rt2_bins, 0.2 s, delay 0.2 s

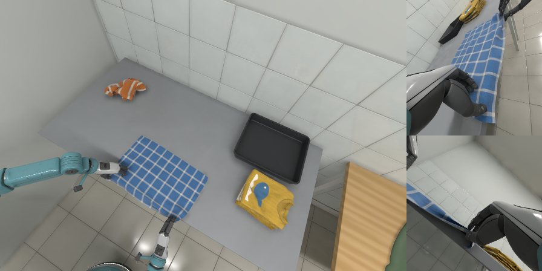R 596 -180 793, 90 8 -42, 42 4 91, 6, tips 15 36 124, 21 57 125, 4 58 125. L 643 154 797, -5 5 -100, -70 71 7, 43, tips 15 -18 125, 21 -75 126, 4 -76 125. Base. Camera 576 -272 1692, 45 15 -88, 45 -89 7

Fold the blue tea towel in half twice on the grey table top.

0 128 126 128 128 128 128 238 128 128 128 128 128 128 128 128 128 128 128 128 128 128 128 136 128 128 128 128 128 128 128 128 128 128 128 128
